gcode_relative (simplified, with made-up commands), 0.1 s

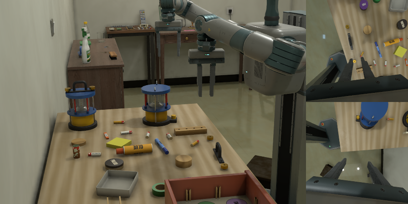R 424 -338 267, 0 0 -100, 93 -37 0, 85. L 476 256 227, 0 -1 -100, 96 -26 0, 31. Base. Camera 1108 1728 688, -26 -92 -30, -96 28 -3

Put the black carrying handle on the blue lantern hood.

T1 G91 G1 X-0.2 Y0.4 Z0.2
T2 G91 G1 X-3.2 Y17.0 Z-17.9 A-0.2 B-0.1 C0.2 S28.4
